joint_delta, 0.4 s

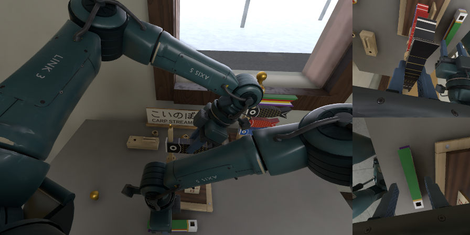R joints 92 -22 -120 91 -88 62 -3, 258 142 72, 3 -5 -100, 90 43 0, 48. L joints 112 15 -120 95 -69 95 0, 410 135 235, -18 46 -87, -94 -35 1, 21. Torso joints 406. Base. Camera 107 37 595, 70 34 -63, 43 -90 0

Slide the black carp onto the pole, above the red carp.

L455491480495466463514479
